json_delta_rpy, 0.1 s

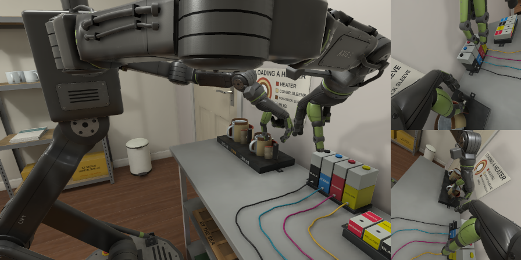R 514 -334 192, 0 -1 -100, 33 94 -1, 93, tips 15 -8 124, 23 98 127, 6 102 126, -10 40 66, -21 39 59. L 566 -156 123, 1 -1 -100, -83 56 -1, 36, tips 15 -21 125, 24 -73 126, 6 -72 125, -10 -40 66, -21 -39 60. Base. Camera 100 -707 394, 30 90 -32, 94 -33 -5

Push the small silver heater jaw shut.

{"left": {"position": {"x": -0.2, "y": -1.1, "z": -3.0}, "rotation": {"roll": 0.1, "pitch": 0.3, "yaw": 0.0}, "grip": 0.38}}
